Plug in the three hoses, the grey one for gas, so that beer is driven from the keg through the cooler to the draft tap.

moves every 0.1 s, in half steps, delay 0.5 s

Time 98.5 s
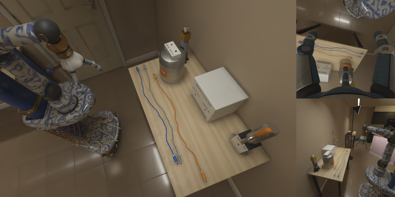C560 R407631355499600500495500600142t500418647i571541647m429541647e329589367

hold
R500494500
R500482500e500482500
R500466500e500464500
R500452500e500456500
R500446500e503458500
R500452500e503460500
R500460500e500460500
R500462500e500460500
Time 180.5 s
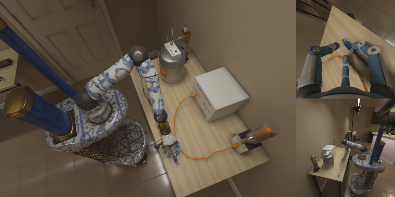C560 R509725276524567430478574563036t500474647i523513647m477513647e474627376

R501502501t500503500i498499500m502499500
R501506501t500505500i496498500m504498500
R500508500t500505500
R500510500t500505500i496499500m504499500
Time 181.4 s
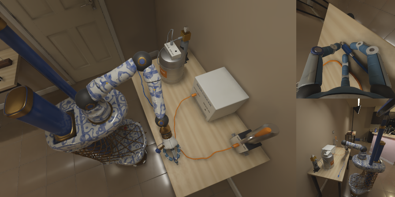C560 R510729274524567430478574563027t500478647i519509646m481509646e476631374

R500504497t500504498i495502499m505502499
R500494497t500508496i491500496m508500496
R500478497t500509497i490499496m509499496
R499458499i489496495m510496495
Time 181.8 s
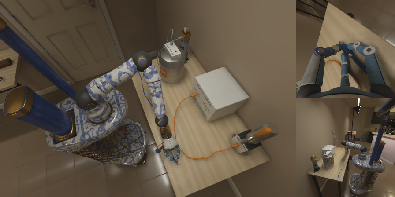C560 R510730274524567430478574563017t500483647i516504646m484505646e476632374

R505444503i488495494m512494494
R535446512499490496500
R569458524498478494500
R600478535493466495500t500503498m512496494
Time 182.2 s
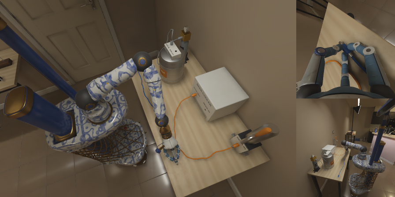C560 R510728274524567430478574563014t500487645i515506646m485506646e476630374

R616494541490458495500e507520505
R620502546489452496500e511524498
R613504552487448498500e512522495
R592504571489444499500t500503499
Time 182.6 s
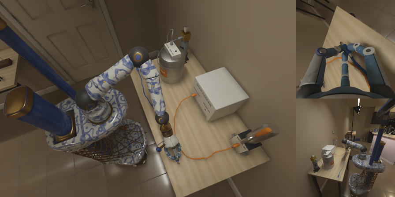C560 R515719275529566431476575562013t500488645i515506646m485505646e472622374

R561500587491442502500
R515484602497440505500
R476468606502440506500
R460460600508442503500
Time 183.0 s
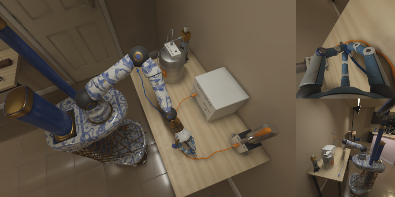C560 R543717287553560441458580543013t500487645i515505646m486506646e474626375

R462464590511442501500
R468478582510440499500i487496494e486444454
R477492574507440499500
R492508560504442499500t500503499
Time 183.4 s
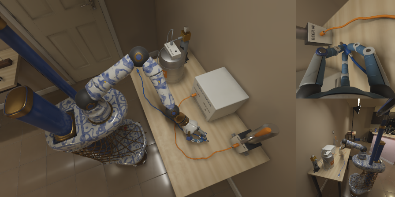C560 R549714308572561466442579519013t500487645i515505646m486505646e470618375

R505518549503448497500
R516522536503464497500m513496494
R523520525503480500500
R516512512501490499500
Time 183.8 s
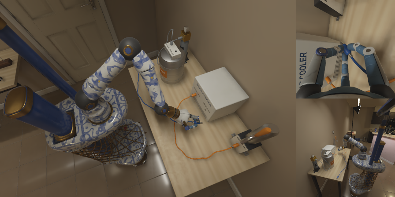C560 R542709326578562501438578497013t500487645i515505646m486505646e466606368

Rm513496493
R500500500500500500500t500502499
hold
Ri487497494m513497494
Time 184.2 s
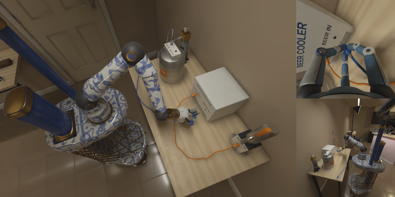C560 R545713335576561522442579483013t500487645i515505646m486505646e471611364

hold
Rm512497494
R507498502
R515496502501498499500
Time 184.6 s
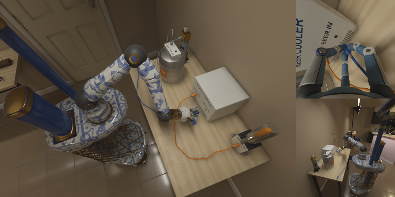C560 R546714336576561524442579481013t500487646i515505646m486505646e472612364

R518496503m513497493
R517498504
R514498504
R514498504
R512498505
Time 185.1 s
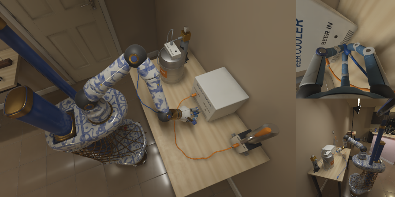C560 R548713336576560525443580481013t500487645i515505646m486505646e472612363

R511500504
R511500504
R510500502i487497493
R508498503
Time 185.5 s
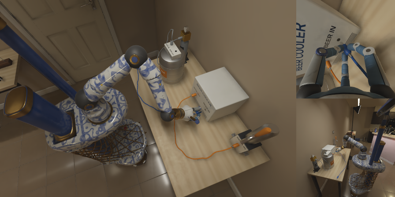C560 R551713337576560525443580481013t500487645i515505646m486505645e473613363

R507498502m513497494
Ri487497494
R503500500
hold
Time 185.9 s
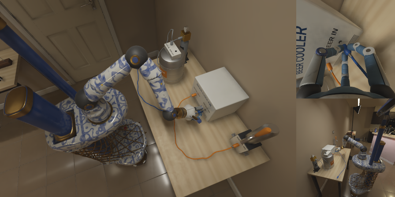C560 R554713338576560525443580481013t500487645i515505646m486506645e473613363

hold
Rt500503499i484495492m516495492
Rt500508496i479492487m521492487
R504500502t500509496i478491486m522491486
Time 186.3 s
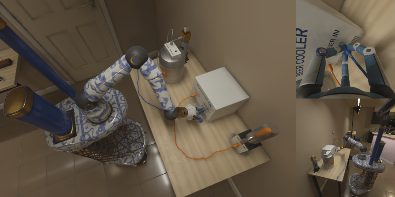C560 R555713338576560525443580481013t500487645i514505645m486506645e473614363

R507500502
R510500502t500507497
R511500504m522491486
R512500505i478492486
R514500507m521492487
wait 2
